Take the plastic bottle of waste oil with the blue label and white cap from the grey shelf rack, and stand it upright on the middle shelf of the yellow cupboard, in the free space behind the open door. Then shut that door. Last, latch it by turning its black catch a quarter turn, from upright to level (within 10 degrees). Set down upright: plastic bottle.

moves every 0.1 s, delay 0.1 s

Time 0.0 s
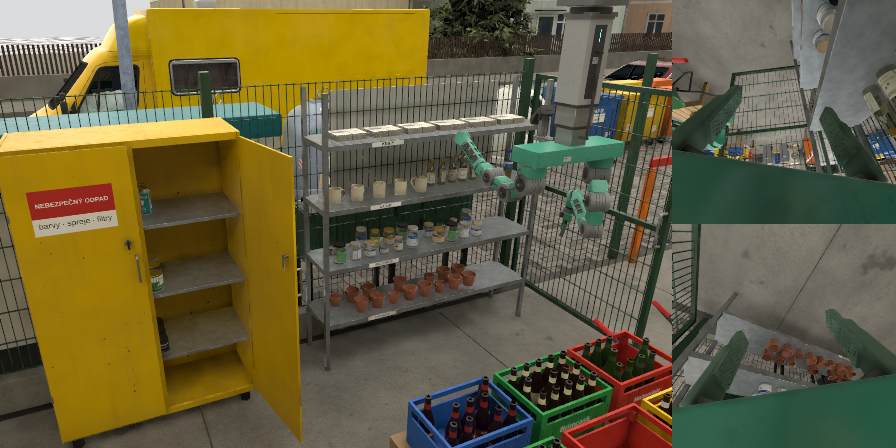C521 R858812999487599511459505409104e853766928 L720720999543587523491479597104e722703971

hold
R506502503502499496500 L498503499501499502500
R516505507505498489486 L494509499504497505500
R526507513508496481500 L490517497506495508500
R532505518511495476500 L486522494508494511500
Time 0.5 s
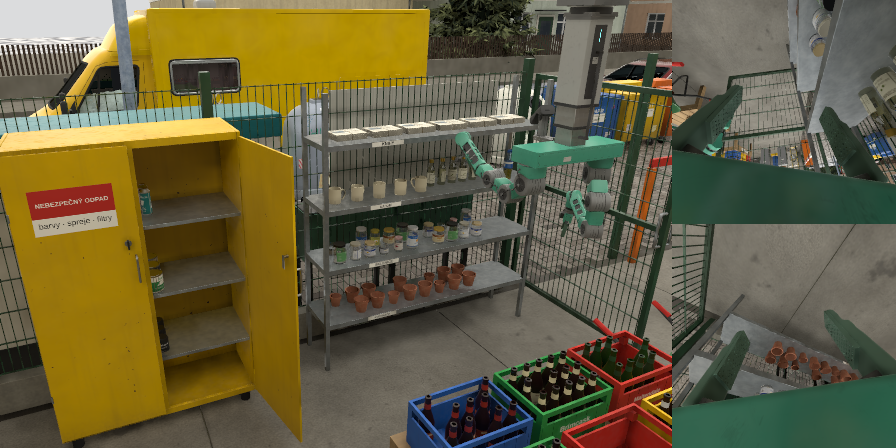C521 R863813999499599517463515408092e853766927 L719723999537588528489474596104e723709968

R534499524514493473500 L484524490508492513500
R532493527516492472500 L484524486507491513500
R528486529517490472500 L484525482506490513500
R522479531517489474500 L484524479506490513500
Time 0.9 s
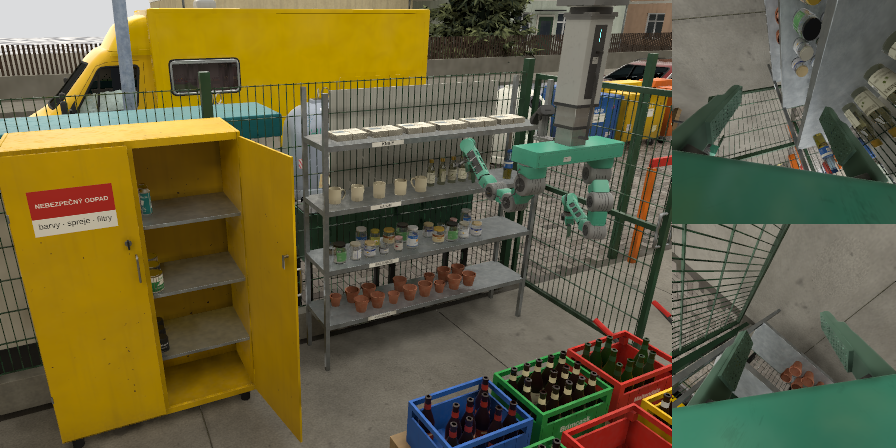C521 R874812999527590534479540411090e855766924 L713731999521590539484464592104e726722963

R516473533517488474500 L484524474505490513500
R510469533518488475500 L484525470504489513500
R501465533518486475500 L484524466503488513500
R494461532518485476500 L485524462502488512500
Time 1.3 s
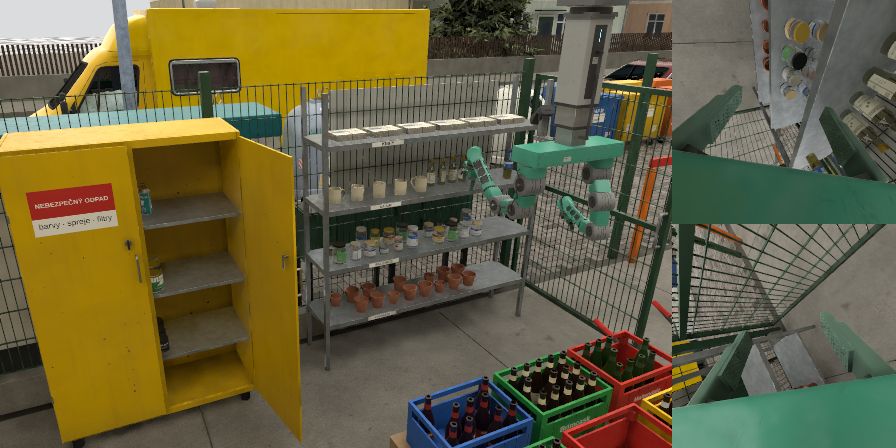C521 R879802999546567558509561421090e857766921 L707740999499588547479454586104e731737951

R487458531518484477500 L486523459501488512500
R480456529518484477500 L487524457501489512500
R473456526517483477500 L488523455500489511500
R468455523516482477500 L490523453499490510500
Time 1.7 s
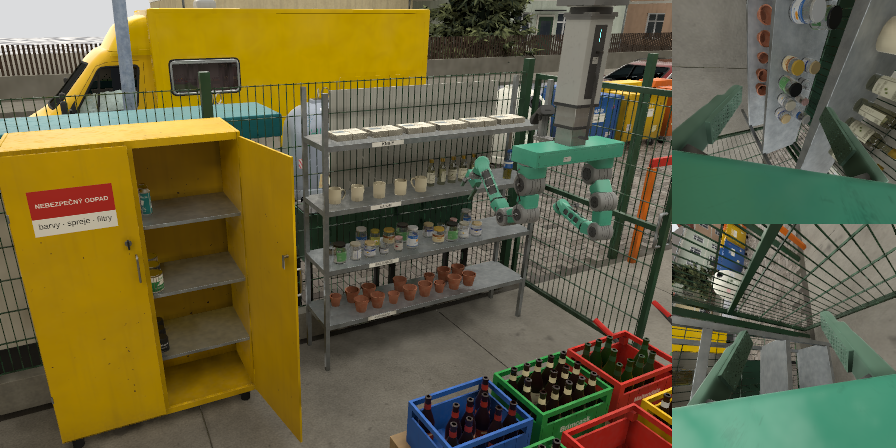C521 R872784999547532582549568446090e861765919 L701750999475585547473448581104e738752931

R464456520516482477500 L491521453497490510500
R461455516516483477500 L492521452496491510500
R462455511516485476500 L493520452496492509500
R467454507516487475500 L495519452495493508500
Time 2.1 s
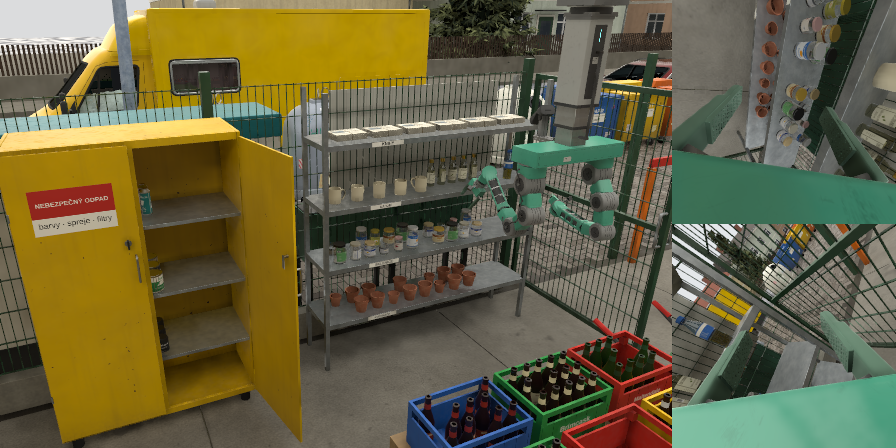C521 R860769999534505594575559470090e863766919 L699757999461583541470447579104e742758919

R471454503515490472500 L496519451494493508500
R474455499514493471500 L497519450493493509500
R474458496514495470500 L497519449493494509500
R472461495513495471500 L498517450492495508500
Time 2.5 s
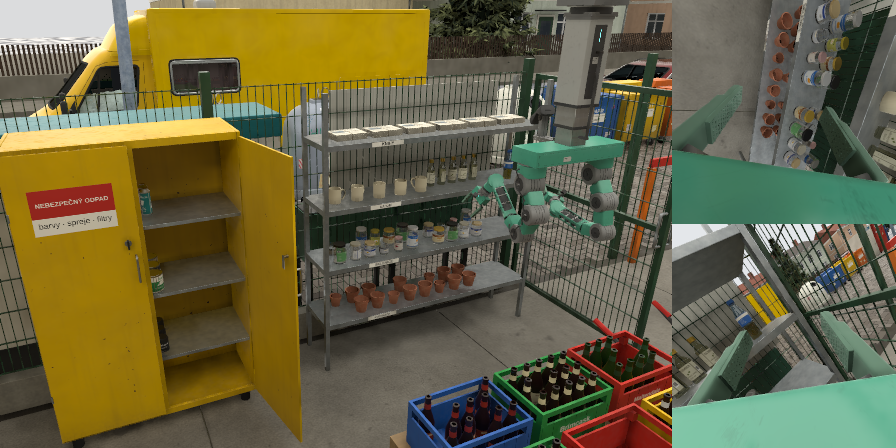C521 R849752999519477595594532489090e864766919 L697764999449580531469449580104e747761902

R467465494513494470500 L498516449491496508500
R462470493511494470500 L499515449490496509500
R457482496507491470500 L499515448490497509500
R453495501500489472500 L499513449489498509500
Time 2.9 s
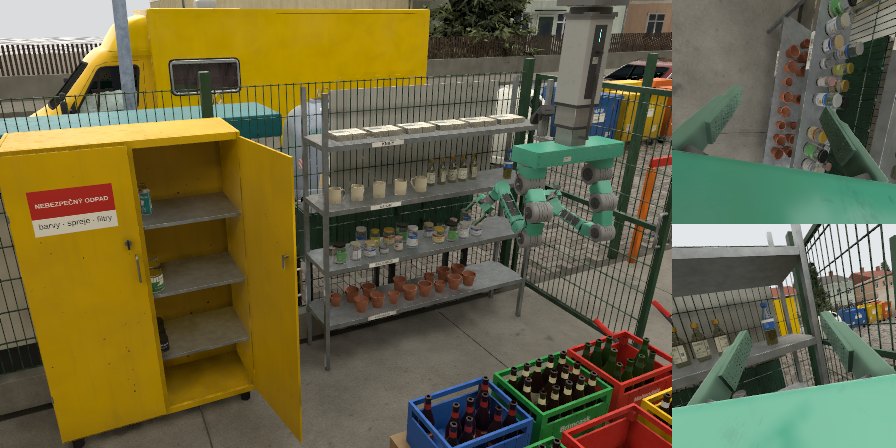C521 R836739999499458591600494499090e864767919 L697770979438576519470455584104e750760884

R459516508490489475500e499500502 L500510455489500508500e501494462
R468534513481491478500e498501503 L500508462490500507500e499498470
R481547515475494483500 L500504476494500505500e499501481
R492550515471498490500
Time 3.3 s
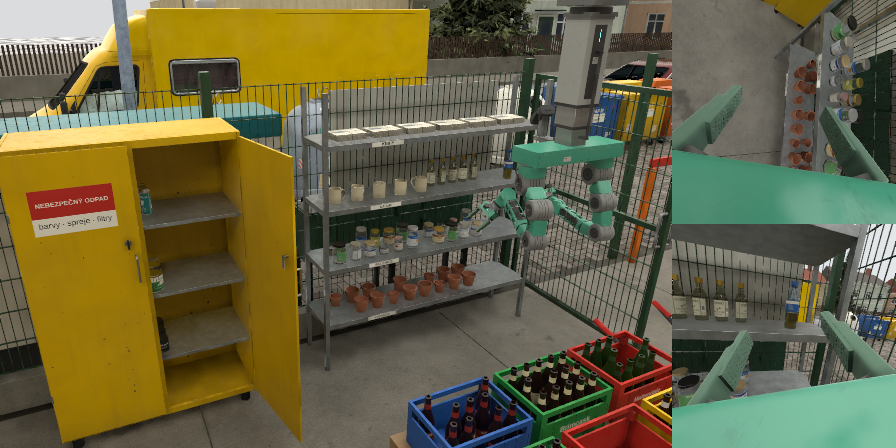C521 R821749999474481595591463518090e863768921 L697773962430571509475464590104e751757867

R501544515469501497500 L500500497
R510534517468504502500
R513518522469506506500 L500501500
R515499528470509508500
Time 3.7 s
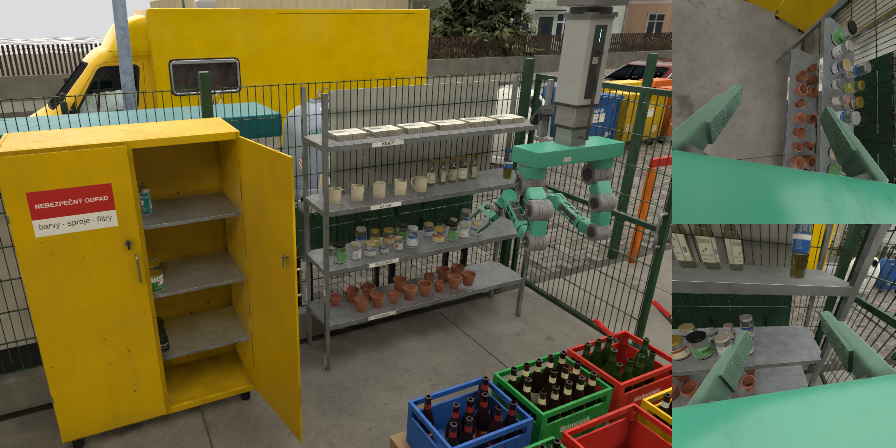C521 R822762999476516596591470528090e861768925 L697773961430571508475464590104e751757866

R515480534472510509500
R515467536476510509500
R513461535480509508500
R510457534482508506500
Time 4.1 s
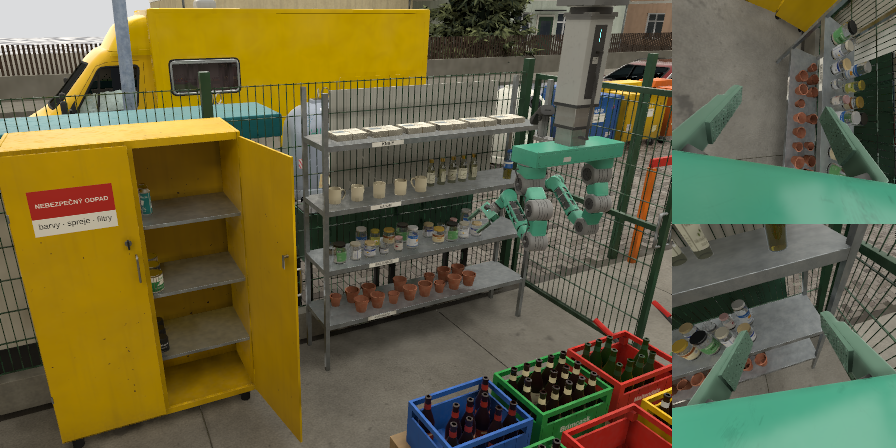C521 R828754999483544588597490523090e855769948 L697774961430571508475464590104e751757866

R508460530484506504500
R506466524487504502500
R505478515491503501500
R502489506
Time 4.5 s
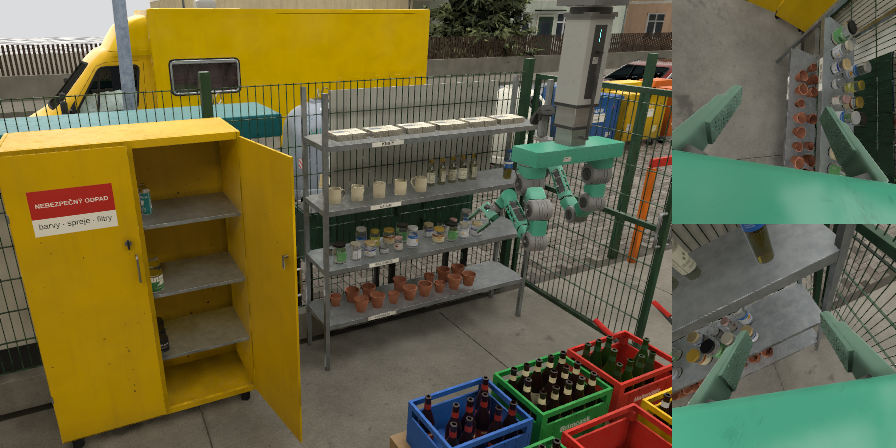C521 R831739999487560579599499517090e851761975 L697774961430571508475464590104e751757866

hold
hold
hold
B501500500
B509500500
